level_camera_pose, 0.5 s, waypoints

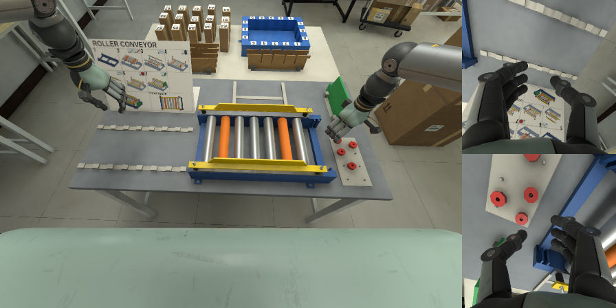R 429 583 430, -1 100 -1, -88 -1 -48, 40, tips 0 -30 145, 23 28 147, 0 28 147, -23 28 147. L -401 449 446, -1 100 0, -98 -1 -18, 38, tips 0 29 145, 23 -27 147, 0 -27 147, -23 -27 146. Base. Head 0 60. Camera 679, 0 87 50, 100 0 0
R607646357499600499412499452040t500500500i500500500m500500500r500500500 L400612362499600500402499482038t500500500i500500500m500500500r500500500 B500500500 E500500

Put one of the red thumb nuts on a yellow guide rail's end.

R617655362500600500406500465040
